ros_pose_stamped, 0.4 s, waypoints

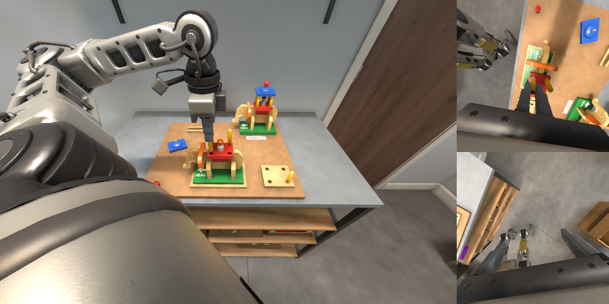R 368 -285 1159, 0 0 -100, 0 -100 0, 110. L 289 311 1070, 0 0 -100, 73 69 0, 11. Base. Head 44 45. Camera 98 57 1319, 51 49 -71, 69 -72 0
right_pose: {position: {x: 0.3678, y: -0.2847, z: 1.1594}, orientation: {x: -1.000, y: 0.000, z: 0.000, w: 0.001}}
right_gripper: {position: 0.1100}
left_pose: {position: {x: 0.2889, y: 0.3107, z: 1.0701}, orientation: {x: -0.395, y: -0.919, z: 0.001, w: 0.000}}
left_gripper: {position: 0.0107}
base: {forward: 0.0000, left: 0.0000, turn_left: 0.000}
head: {pan: 0.768, tilt: 0.784}

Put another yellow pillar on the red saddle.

left_pose: {position: {x: 0.2889, y: 0.3107, z: 1.0618}, orientation: {x: -0.395, y: -0.919, z: 0.001, w: 0.000}}
left_gripper: {position: 0.0000}
